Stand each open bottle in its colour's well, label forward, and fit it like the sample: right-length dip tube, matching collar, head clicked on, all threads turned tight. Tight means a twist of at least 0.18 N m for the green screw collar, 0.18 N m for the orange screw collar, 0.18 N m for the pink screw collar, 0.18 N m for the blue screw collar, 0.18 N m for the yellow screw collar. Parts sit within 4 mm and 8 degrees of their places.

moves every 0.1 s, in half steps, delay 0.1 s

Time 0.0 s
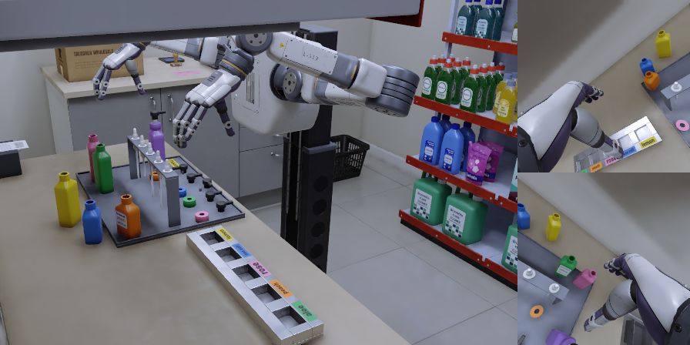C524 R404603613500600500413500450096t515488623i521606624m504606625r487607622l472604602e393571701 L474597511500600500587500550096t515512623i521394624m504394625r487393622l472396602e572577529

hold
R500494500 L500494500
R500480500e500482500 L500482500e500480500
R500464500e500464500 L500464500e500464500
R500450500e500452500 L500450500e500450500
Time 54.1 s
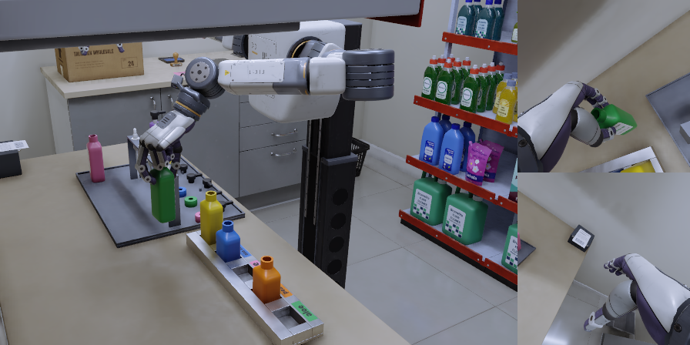C524 R374585682500600500410500456096t515488623i521606624m504606625r487607622l472604602e444571751 L454616500500600500583500555032t515479624i523431625m506432625r490457556l478458551e559565497

L575482416500502500500
L578482419
L578482422
L579482421500502500500
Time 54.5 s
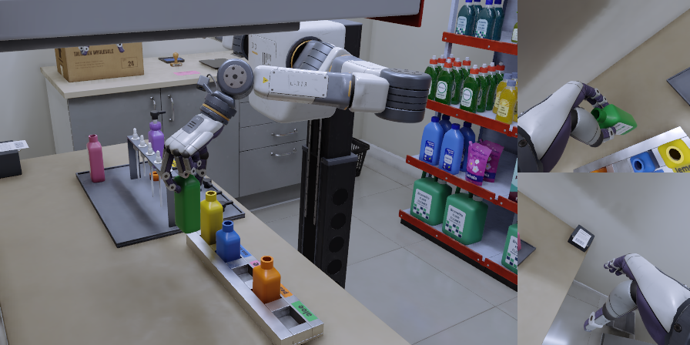C524 R374585682500600500410500456096t515488623i521606624m504606625r487607622l472604602e444571751 L470612483500600501584500555032t515479624i523431625m506432625r490457556l478458551e575575502

L581482422
L585482424499502498500
L586482425
L586484428e527530519
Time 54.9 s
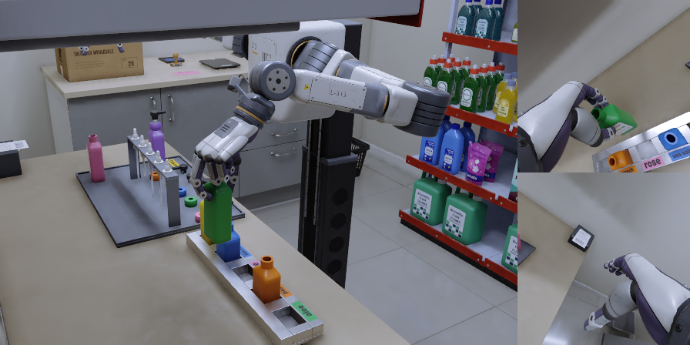C524 R374585682500600500410500456096t515488623i521606624m504606625r487607622l472604602e444571751 L490608465500600500584500554032t515479624i523431625m506432625r490457556l478458551e584582507

L586492428500502500500e519532515
L584504429
L581528432500502500500
L572554440499502498500t501476494i499513497
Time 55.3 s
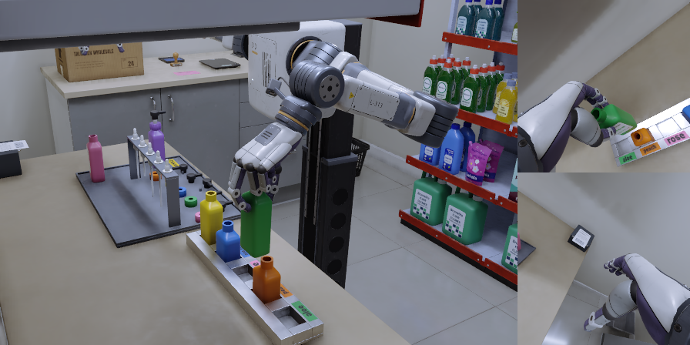C524 R374585682500600500410500456096t515488623i521606624m504606625r487607622l472604602e444571751 L505608452499600501585500553032t515479624i523431625m506432625r490457556l478458551e588587510

L556580454500502497500
L538592470499502498500e516518515
L518586484500502500500e510520512
L509570492
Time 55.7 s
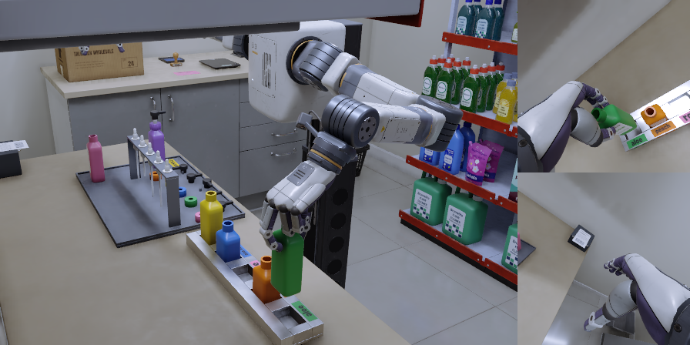C524 R374586682500600500410500456096t515488623i521606624m504606625r487607622l472604602e444572751 L516627443500600501586499551032t515479624i524432626m506432625r490457556l478458551e591591513

L502538499
hold
L498500501
hold
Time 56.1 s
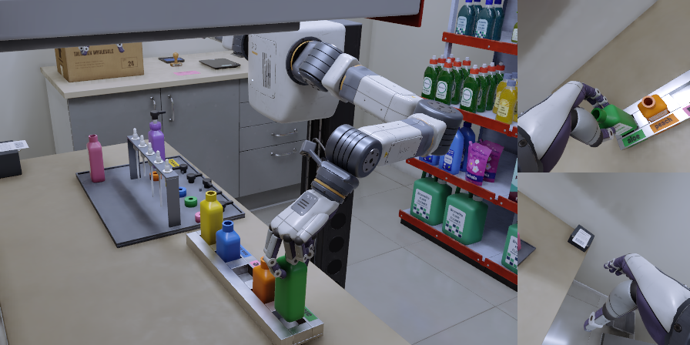C524 R374585682500600500410500456096t515488623i521606624m504606625r487607622l472604602e444572751 L516632443500600501586499551032t515479624i524432626m506432625r490457556l478458551e592592513

hold
Lt503475493
L500506500
L500520500499502498500
L500534500
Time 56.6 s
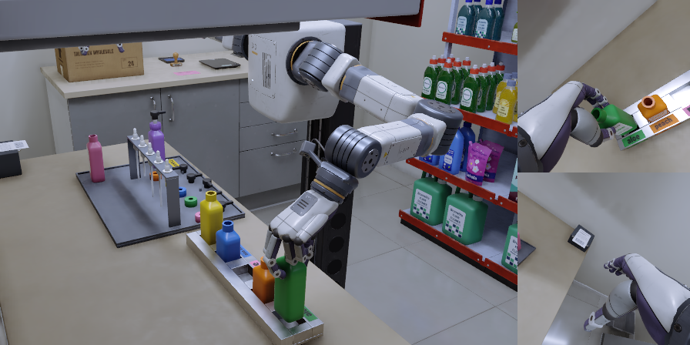C524 R374585682500600500410500456096t515488623i521606624m504606625r487607622l472604602e444572751 L516633443500600501586499551032t515479624i524432626m506432625r490457556l478458551e592592513

L500538500
L500530500
L501516502
hold
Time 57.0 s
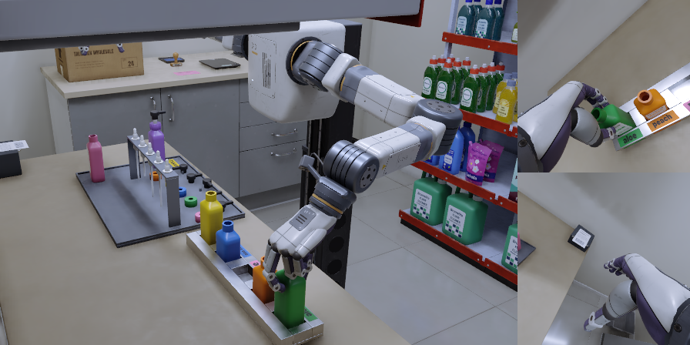C524 R374585682500600500410500456096t515488623i521606624m504606625r487607622l472604602e444572751 L516639443501600500586499550032t515479624i524432626m506432625r490457556l478458551e592592514

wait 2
L500500500t501486497i499507498m500506498
L500498500t500499500i500501500m500501500
L500496500t500502500i500498500m500498500
L500490500t500503500i500496500m500496500
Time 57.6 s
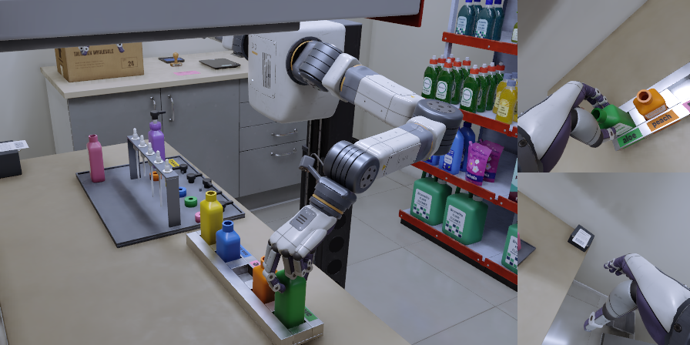C524 R374585682500600500410500456096t515488623i521606624m504606625r487607622l472604602e444572751 L516639443501600500586499550037t515481625i524430626m506430625r490457556l478458551e592592514

L500470500t500507500i500489500m500490500r500501502l500501501
L496448501t500519500i500479500m500479500r500502504l500501503e495502497
L485442513500506500500t500516500r500503505l500502506
L468448528500512500500t500509499r500501506l501501505
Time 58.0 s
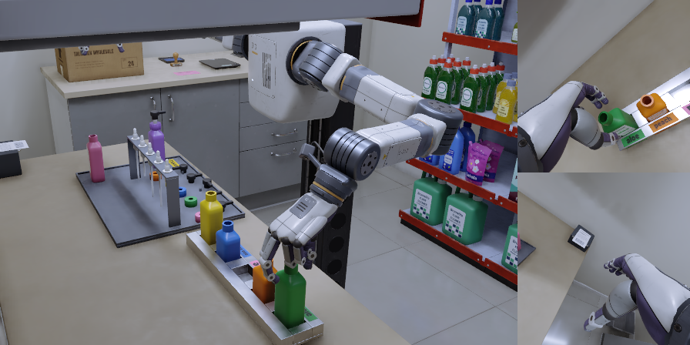C524 R374585682500600500410500456096t515488623i521606624m504606625r487607622l472604602e444571751 L515630444501600500587499549070t515497625i524411626m506411626r490459560l478460554e591592513

L444468549500520500500r500501504l500500502
L425486566502524499500r500500504l500500502
L417496575502526499500r500500502
L415498576500526500500r500500502e480482483
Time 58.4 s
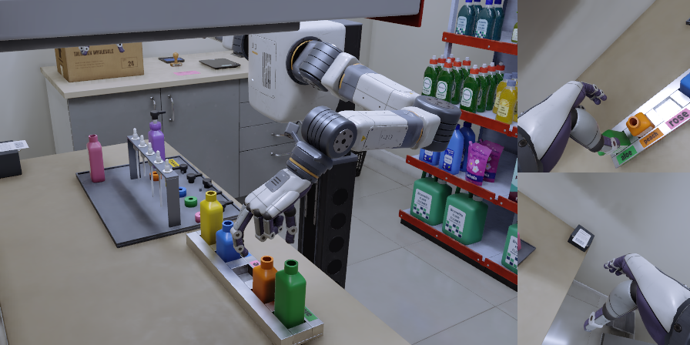C524 R374585682500600500410500456096t515488623i521606624m504606625r487607622l472604602e444571751 L501626456501600500594499535075t515498624i524408626m506408625r490460565l478460558e589588510

L415500576500526500500l501500502e474478480
L415498573501524502500e465472475
L417498575501524502500e464460473
L418496576501526502500
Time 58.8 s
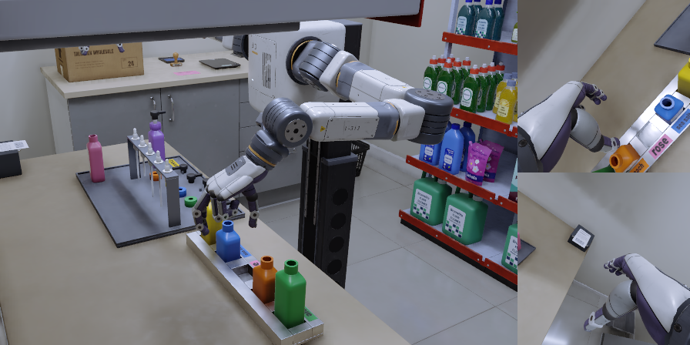C524 R374585682500600500410500456096t515488623i521606624m504606625r487607622l472604602e444571751 L484625471501600500598499518075t515498624i524408626m506408625r490460566l479461559e582582506

L419498581500526500500
L419498581500526500500
L422500581501526502500
L423498583501526502500
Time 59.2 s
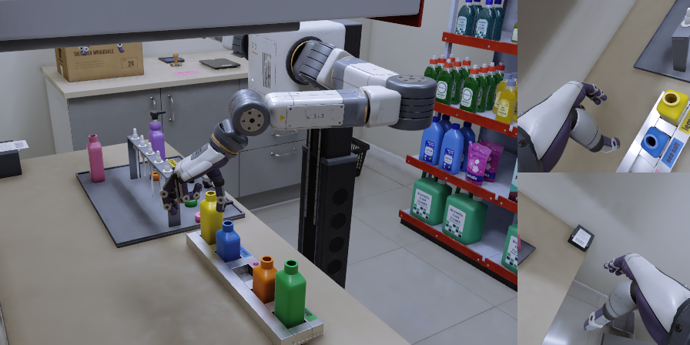C524 R374585682500600500410500456096t515488623i521606624m504606625r487607622l472604602e444571751 L465625490501600500600499497075t515498624i524408626m506408625r490460566l479461559e571573500

L425498581500524503500
L425496584500526503500
L426498586500526500500
L427498587500526500500
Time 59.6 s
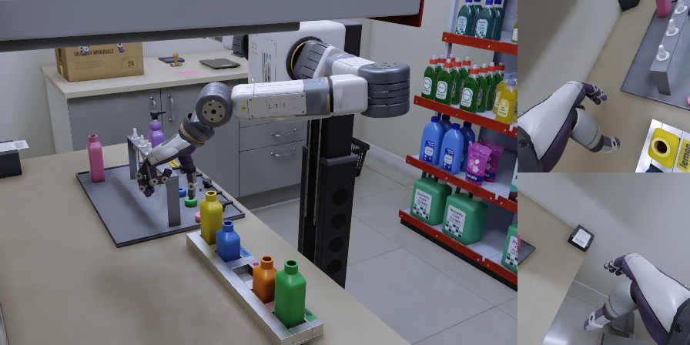C524 R374585682500600500410500456096t515488623i521606624m504606625r487607622l472604602e444571751 L450625508501600499598499478075t515498624i524408626m506408625r490460566l479461559e556567496

L429498586500524500500e415468494
L429496586501524502500e412468500
L429498589501526502500e402470506
L430500587501526502500
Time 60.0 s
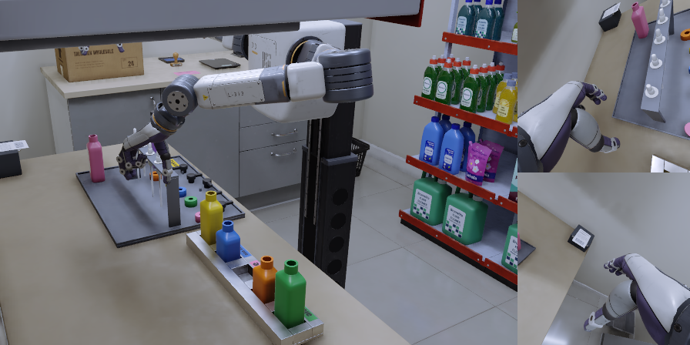C524 R374586682500600500410500456096t515488623i521606624m504606625r487607622l472604602e444571751 L437624524501600500593499463075t515498624i524408626m506408625r490460566l479461559e537560496

L430498587500526500500
L430496587500524500500
L433496590501524502500e408492525
L434498592501526502500e406494532
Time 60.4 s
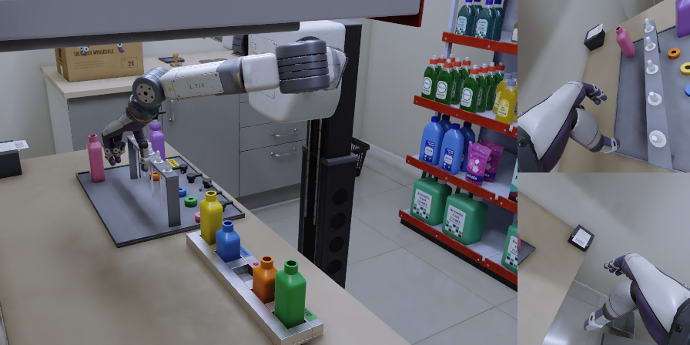C524 R374585682500600500410500456096t515488623i521606624m504606625r487607622l472604602e444571751 L421624544501600500584499445075t515498624i524408626m506408625r490460566l479461559e517558500

L437498592500526500500e410496536
L437498592498526501500e411506541
L438498596501526502500e409510547
L441500594501524502500
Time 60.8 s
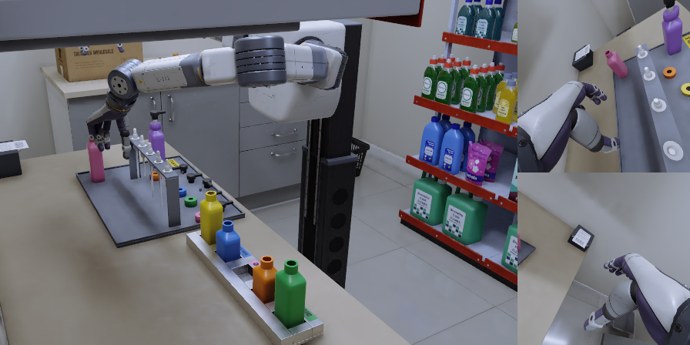C524 R374585682500600500410500456096t515488623i521606624m504606625r487607622l472604602e444571751 L408623564501600500572499430075t515498624i524408626m506408625r490460566l479461559e497559509

L442498595501524502500
L442498595500524500500
L444498597500526500500e421516571
L444498597501526502500e427514577
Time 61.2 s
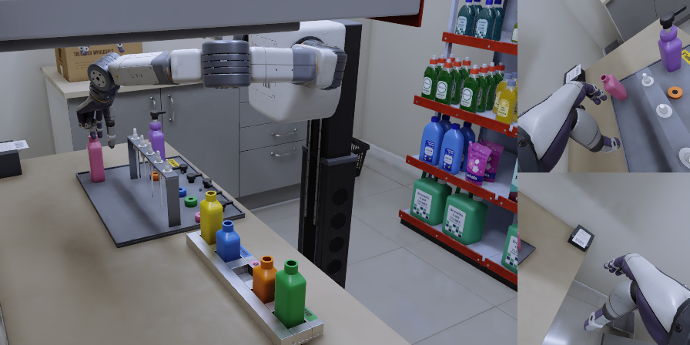C524 R374585682500600500410500456096t515488623i521606624m504606625r487607622l472604602e444571751 L397623581501600500560499420075t515498624i524408626m506408625r490460566l479461559e480563522

L444498597500526503500
L447500594498524501500
L456506575500520500500
L468512554501516502500
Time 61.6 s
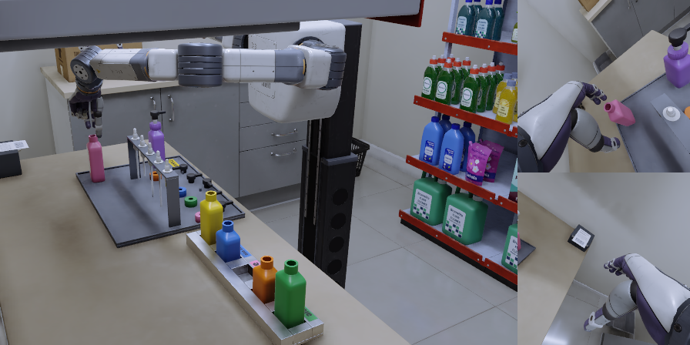C524 R374586682500600500410500456096t515488623i521606624m504606625r487607622l472604602e444571751 L387623600500600500545499411075t515498624i524408626m506408625r490460566l479461559e467568539

L484510527501510502500
hold
hold
L502500499
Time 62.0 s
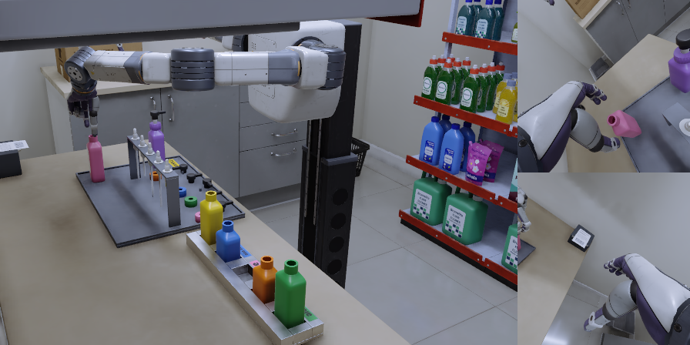C524 R374585682500600500410500456096t515488623i521606624m504606625r487607622l472604602e444571751 L385625603500600500541500409075t515498624i524408626m506408625r490460566l479461559e464570544

L500504500t500493501i500503500m500505500
L497520500500502500500
L497538497500504500500t500494500m500505500e497516505
L499548498t500497500i500503500m500505500
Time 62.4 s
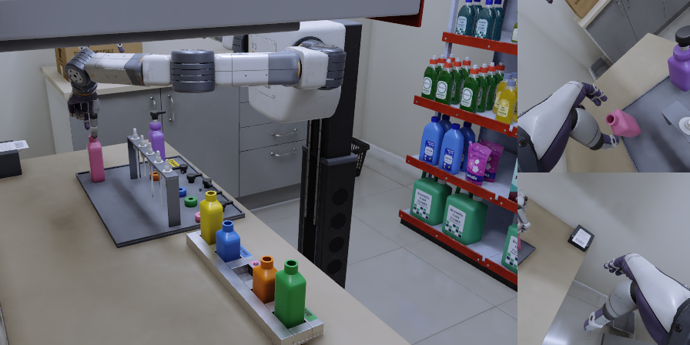C524 R374585682500600500410500456096t515488623i521606624m504606625r487607622l472604602e444571751 L384630603500600500540500408064t515491624i524411626m506414625r490460566l479461559e464572544

L499550498t500497500m500505500
L500548500t500496500i500503500m500505500
L500538500i500503500m500505500
L500522500t500496500i500504500m500505500
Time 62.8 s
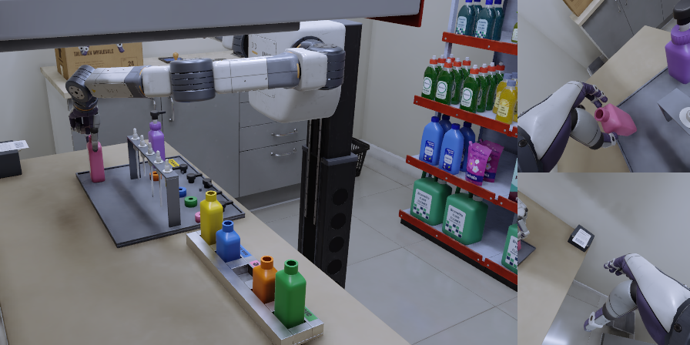C524 R374586682500600500410500456096t515488623i521606624m504606625r487607622l472604602e444571751 L384638603500600500540500408056t515488625i524415626m506419625r490460566l479461559e464577545

L500508500t500496500m500505500
Lt500496500i500504500m500505500
Lt500501500i500504500m500500499
Li500504500m500499500
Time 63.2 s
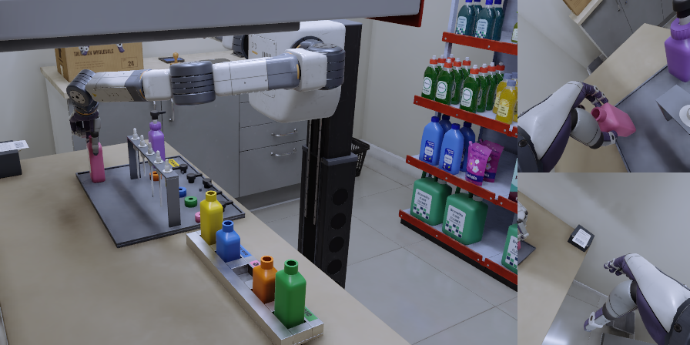C524 R374585682500600500410500456096t515488623i521606624m504606625r487607622l472604602e444571751 L384639603500600500540500408051t515487625i524420626m506422625r490460566l479461559e464578545

Li500505500
Li500506500
Li500501500
Lt501490499i499504499m500505499r500500499l500500499
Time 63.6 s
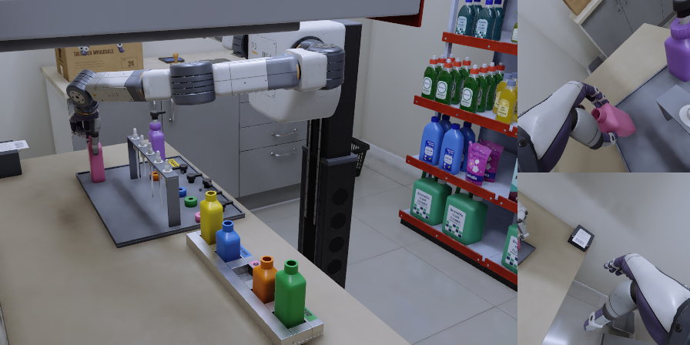C524 R374585682500600500410500456096t515488623i521606624m504606625r487607622l472604602e444571751 L384639603500600500540500408051t515488625i524423626m506421626r490460566l479461559e464578545

Lt501480497i499507498m500509497r500500497l500500497
Lt502475496i499512498m500511497
L500496500t502477496r500500497l501500497
L500478500t502476496i499513498m499511498r500500497
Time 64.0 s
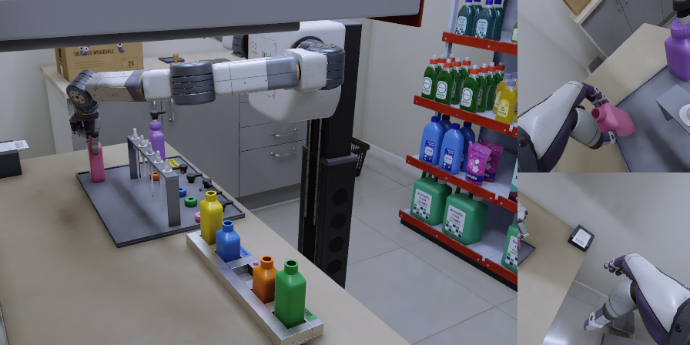C524 R374586682500600500410500456096t515488623i521606624m504606625r487607622l472604602e444571751 L384638603500600500540500408047t515485624i524423625m507423625r490460562l479460556e464578545

L502456493r500500497l501499498
L512440468r500500497l500500498e512462471
L524438439e526458448
L532452411500498500500m500511497r500499497l500500498e540468431
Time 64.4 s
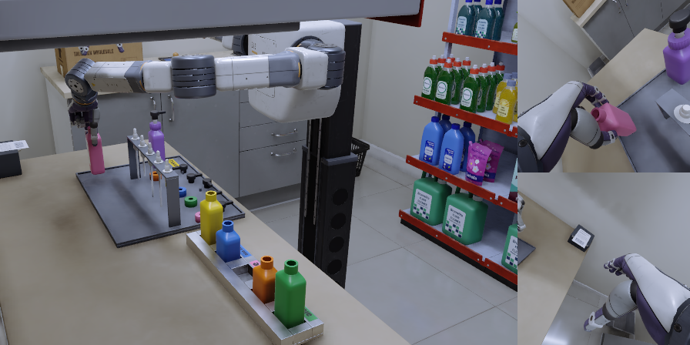C524 R374586682500600500410500456096t515488623i521606624m504606625r487607622l472604602e444571751 L386628597499600500540500408047t515485625i524423625m506424625r491460559l479460554e467571539

L538470398e551482424
L540482391e556490425
L540488394500498497500t501476495r499499499l500499499
L542488392499492498500
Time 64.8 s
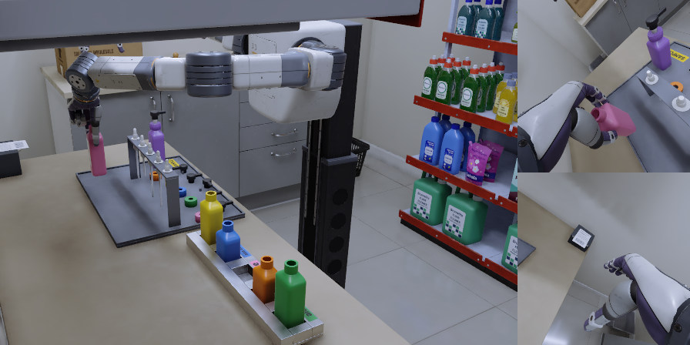C524 R374585682500600500410500456096t515488623i521606624m504606625r487607622l472604602e444571751 L396623573500600500542500409046t515485624i524424625m506424625r490459557l479459552e478569524

L544490395500488500500e566494435
L548488397500482500500r500499499l500499499e572488437
L553488396500476500500e578484440
L558488399499464498500
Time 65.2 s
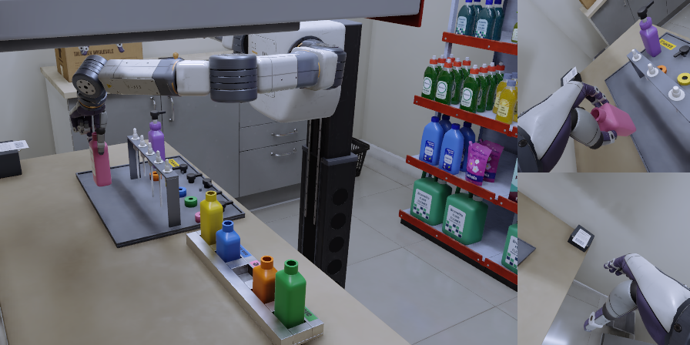C524 R374586682500600500410500456096t515488623i521606624m504606625r487607622l472604602e444571751 L404621554499600500552500415046t515485624i524424625m506424625r490458556l478458551e493567510

L562488407499454498500
L564488415500446500500
L567490421500440500500e606474461
L569488424500436500500e608470469
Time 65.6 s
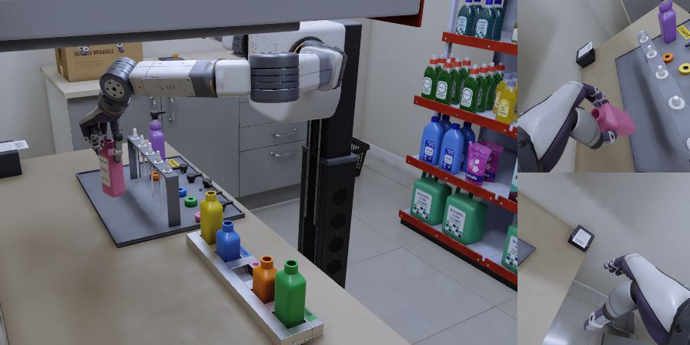C524 R374585682500600500410500456096t515488623i521606624m504606625r487607622l472604602e444571751 L419619533500600499583500444046t515485624i524424625m506424625r490458556l478458551e514563500

L566488427502434499500e601472479
L566490427502434499500e596482485
L565490425499434498500e590488491
L566490427499436498500e585498495
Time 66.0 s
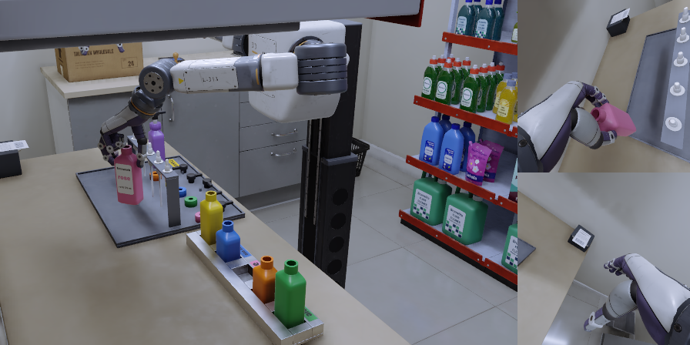C524 R374586682500600500410500456096t515488623i521606624m504606625r487607622l472604602e444572751 L433616518500600499599500488046t515485624i524424625m506424625r490458556l478458551e535559497

L566488427499436498500e580506497
L570490428502434499500e577514500
L573490431502432499500e575520501
L578490437499434498500e568520505
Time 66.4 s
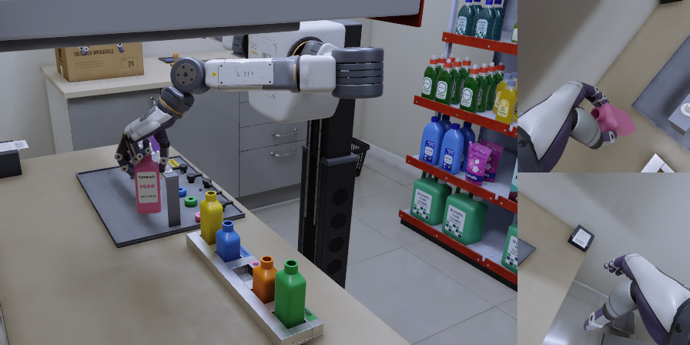C524 R374585682500600500410500456096t515488623i521606624m504606625r487607622l472604602e444571751 L448614504500600500594500534046t515485624i524424625m506424625r490458556l478458551e551561496

L579488442499434498500
L583490446499434498500
L586490452500436497500
L587490454500436497500
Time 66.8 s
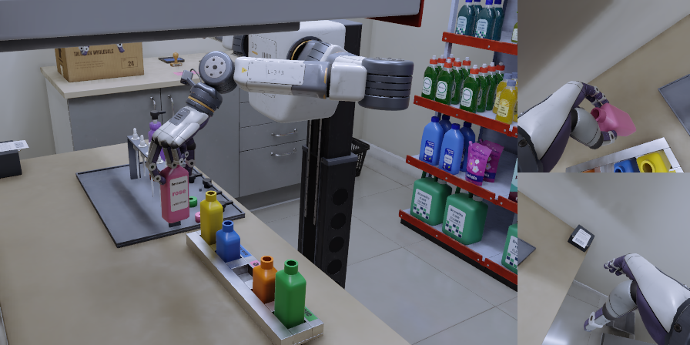C524 R374586682500600500410500456096t515488623i521606624m504606625r487607622l472604602e444571751 L465612493501600500569499572046t515485624i524424625m506424625r490458556l478458551e564567498

L588490455502434499500
L588492455502434499500
L590492457500434497500t503476495r500499500
L584498459500436497500
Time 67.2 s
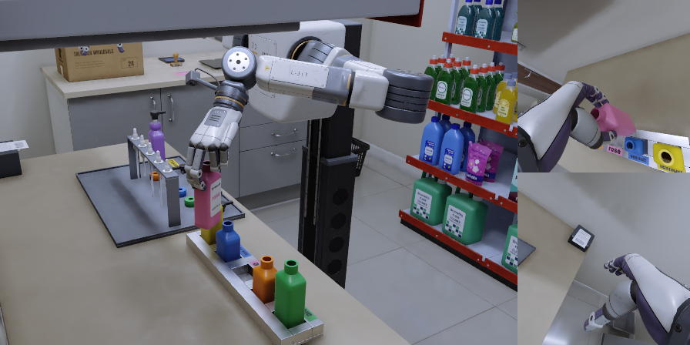C524 R374585682500600500410500456096t515488623i521606624m504606625r487607622l472604602e444571751 L484610484500600501529499596046t515485624i524423625m506424625r490457556l478458551e573573501

L575508461500434497500
L562526467500434497500
L547544475500434497500
L528566486500436497500
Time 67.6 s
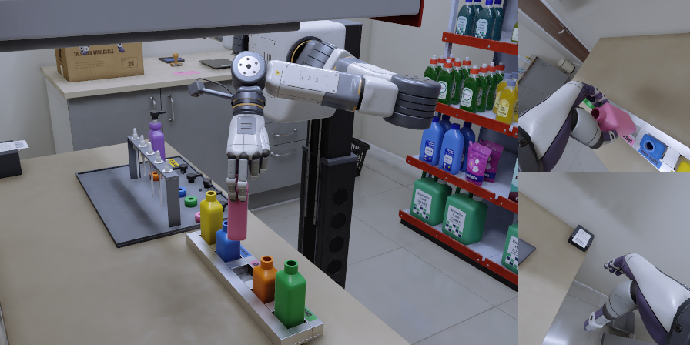C524 R374585682500600500410500456096t515488623i521606624m504606625r487607622l472604602e444571751 L495615478500600501488499599046t515485624i524423625m506424625r490457556l478458551e575575502

L513580494500438497500
L503574497502448499500
L502560499500460500500e461482489
L500534500500478500500e476486494
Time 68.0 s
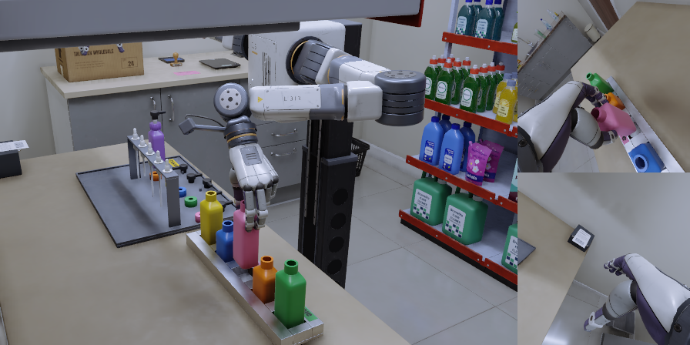C524 R374586682500600500410500456096t515488623i521606624m504606625r487607622l472604602e444571751 L496630477500600501453499588046t516485624i524423625m506424625r490457556l478458551e567572499

Le490492498
L501500502500498500500
hold
hold
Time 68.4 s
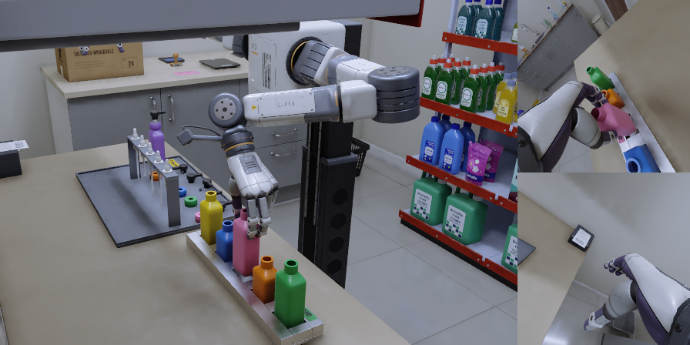C524 R374585682500600500410500456096t515488623i521606624m504606625r487607622l472604602e444572751 L497632477500600501449499586046t516485624i524423625m506424625r490457556l478458551e566571498

L498514501503502500500
L497530503
L498538501
L500534500
